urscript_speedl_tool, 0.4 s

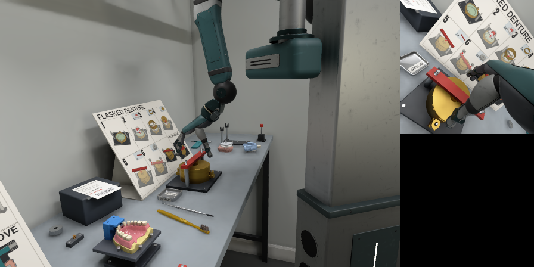R -33 263 869, 1 100 1, -94 1 35, 96, tips 16 -11 123, 23 104 125, 6 104 126. Base. Camera 364, -1 22 98, 100 4 0

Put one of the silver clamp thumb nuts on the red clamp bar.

speedl(in_tool([-0.128, 0.025, 0.002, 0.00, -0.01, 0.31]), a=5)
rq_move(54)
set_thumb([0.000, 0.034, 0.003])
set_index([0.000, -0.045, 0.002])
set_middle([0.000, -0.033, -0.001])
set_base([0.000, 0.000, 0.000])
